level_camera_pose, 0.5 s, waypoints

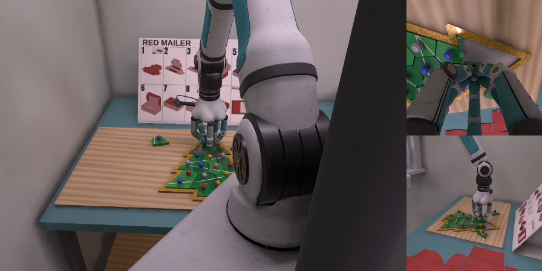R 18 578 857, 0 100 0, 93 0 36, 10, tips 0 -13 147, 12 -4 147, 8 10 147, -7 10 147, -12 -4 147. Base. Camera 1412, 0 55 84, 100 0 0
R504644464500600500593500536010t500500500i500500500m500500500r500500500l500500500 B500500500

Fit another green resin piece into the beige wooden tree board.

R505647465500600500594500534000t500504499i494502497m496495497r505496497l506502497
